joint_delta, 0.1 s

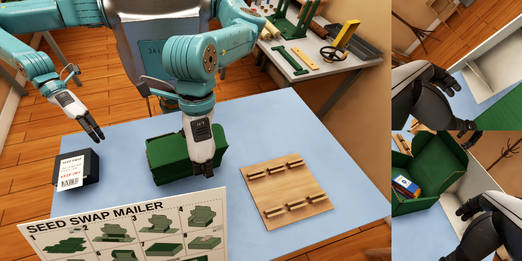R joints 124 84 -120 132 71 -37 22, 453 -259 182, 17 12 -98, 80 56 21, 91, tips 15 -6 124, 21 99 125, 4 100 126. L joints 107 -1 -73 44 64 -93 51, 642 36 279, -26 -4 -97, -95 -16 26, 57, tips 15 -11 124, 21 -83 125, 4 -83 125. Torso joints 256. Base. Camera 844 6 667, -56 9 -82, 16 99 0

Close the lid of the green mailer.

R500500500500500500500501t500500500i500500500m501499500 L499501500503498501500500t500500500i500500500 B500500500
